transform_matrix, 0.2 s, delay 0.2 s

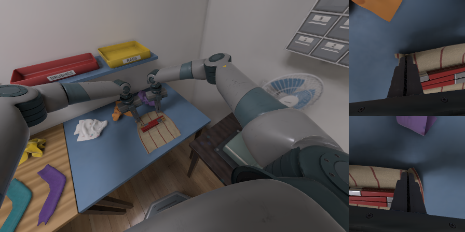R 705 -145 36, -5 6 -100, 11 -99 -6, 2. L 678 6 38, -4 -8 -100, 17 -98 7, 2. Base. Head -23 49. Camera 130 -30 651, 60 -25 -76, -38 -92 0
right matrix: 0.993 0.106 -0.051 0.705 0.108 -0.992 0.057 -0.145 -0.045 -0.062 -0.997 0.036; gripper: 0.002
left matrix: 0.985 0.170 -0.036 0.678 0.167 -0.983 -0.081 0.006 -0.050 0.074 -0.996 0.038; gripper: 0.002
base: 0.000 0.000 0.000
head: -0.395 0.858

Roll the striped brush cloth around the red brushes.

right matrix: 0.981 0.126 0.148 0.694 0.115 -0.990 0.079 -0.149 0.157 -0.060 -0.986 0.049; gripper: 0.000
left matrix: 0.973 0.167 0.160 0.665 0.176 -0.984 -0.043 0.004 0.150 0.070 -0.986 0.053; gripper: 0.000
base: 0.000 0.000 -0.001
